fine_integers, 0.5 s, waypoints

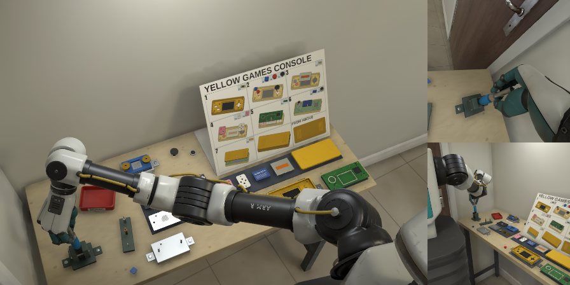R 566 -431 944, 1 0 -100, 50 86 0, 3, tips 10 37 123, 26 58 126, 6 53 125, -10 43 56, -22 42 51. Base. Camera 361 111 1993, -16 -57 -80, -97 22 4
56599,-43063,94405,8172,30280,59,339,963,3699,12311,2567,5759,12604,579,5316,12469,-1018,4286,5617,-2191,4194,5092,0,0,0

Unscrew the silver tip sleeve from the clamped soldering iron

56366,-43023,93989,8234,30358,2,2326,1093,2481,12324,2592,6945,12534,577,6773,12487,-1018,4186,5817,-2191,4094,5292,1,0,2
